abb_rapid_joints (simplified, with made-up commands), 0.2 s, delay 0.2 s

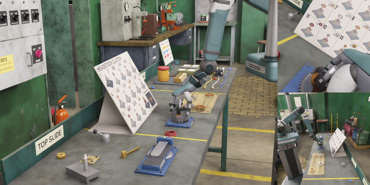R joints -82 49 121 -29 20, 108 502 45, -20 9 -98, 41 91 0, 30, tips 15 15 124, 15 77 126, 6 44 65. Torso joints 778. Base. Camera -1414 890 543, 96 -13 -25, -14 -99 -2
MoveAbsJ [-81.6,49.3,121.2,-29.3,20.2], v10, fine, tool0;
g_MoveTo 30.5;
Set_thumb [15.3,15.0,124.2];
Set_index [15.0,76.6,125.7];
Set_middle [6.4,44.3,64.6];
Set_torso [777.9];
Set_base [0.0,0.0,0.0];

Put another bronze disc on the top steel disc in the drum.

MoveAbsJ [-81.6,49.2,121.2,-29.4,20.3], v10, fine, tool0;
g_MoveTo 47.6;
Set_thumb [15.2,-0.3,124.2];
Set_index [14.8,93.1,125.7];
Set_middle [6.4,43.2,69.5];
Set_base [-0.1,0.0,0.0];
